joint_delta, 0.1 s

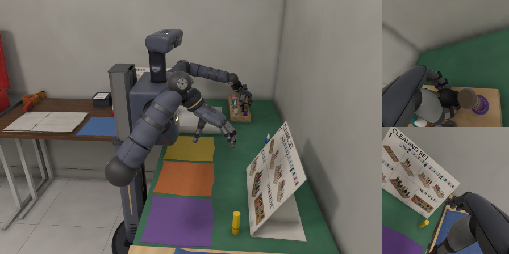R joints 116 100 -59 125 -76 105 -153, 299 -419 356, 0 0 -100, 100 0 0, 96, tips 15 -12 123, 21 106 124, 4 106 125, -13 107 122, -28 104 102. L joints 73 89 -84 99 57 -57 58, 495 562 69, 0 -1 -100, -82 -58 0, 32, tips 15 -21 125, 23 -68 126, 6 -69 125, -10 -43 56, -22 -41 51. Torso joints 605. Base. Camera 299 -1293 842, -7 89 -45, 100 8 -1

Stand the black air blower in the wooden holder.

L500500500500499500500485t500494499i500503499m500502499r500500500l501500500 B500500500
